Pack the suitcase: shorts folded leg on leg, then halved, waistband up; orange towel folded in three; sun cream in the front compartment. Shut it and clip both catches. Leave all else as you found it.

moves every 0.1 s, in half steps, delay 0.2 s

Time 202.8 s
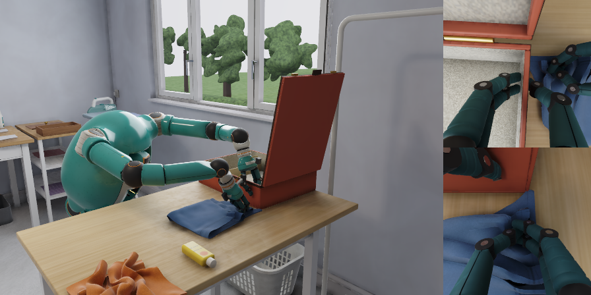C515 R518656588539586533565499424000t500502642i512500645m488496640e422607556 L529644608523593472422501438004t500520647i512499643m488499644e490598693

Lt500509499i500482502m500481502
Ri500483490 Lt500505500i500483503
Rt500519487 Lt500500499i500487503m500486502
Li500493501
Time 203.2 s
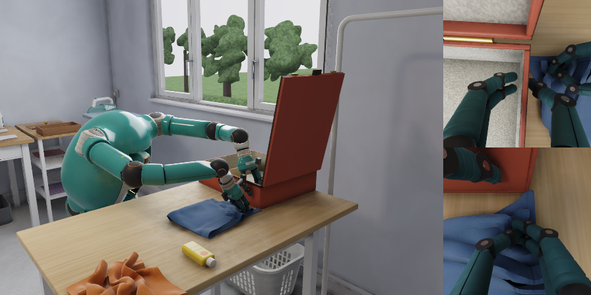C515 R518656588539586533565499424000t500502642i512499644m488496640e422607556 L529644608523593472422501438027t500527646i512483645m488483646e490598693

Lt500497500m500497501
Li500498500
Lt500499500
hold
hold
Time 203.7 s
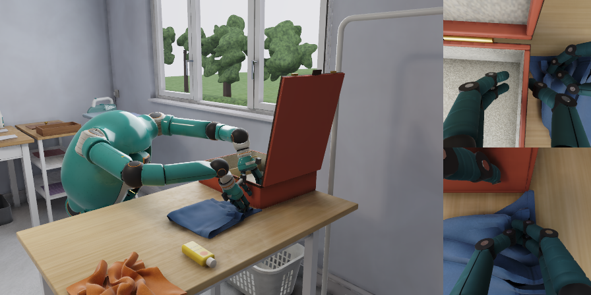C515 R518656588539586533565499424000t500502642i512499644m488495640e422607556 L529644608523593472422501438027t500523645i512479646m488479647e490598693

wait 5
L504504497
hold
hold
L502502498
R491528495
R491522495
R491518495
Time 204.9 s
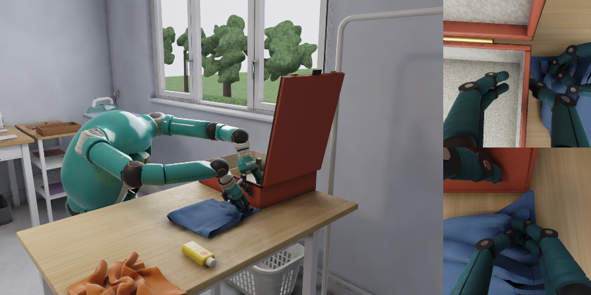C515 R518656588539586533565499424000t500503642i512499644m488496640e422607556 L529645607523593472422501438027t500523645i512479646m488479647e490598693

R491514495
R493512495
R495510495
R495510497
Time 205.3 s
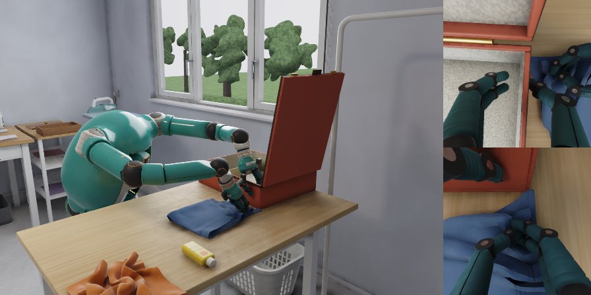C515 R517656587538586533565500424000t500503642i512499644m488496642e421607556 L529645607523593472422501438027t500523645i512479646m488479647e490598693

R495508497m500489494
hold
hold
hold
R498508498
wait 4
R495508497
R493506495
R490506491
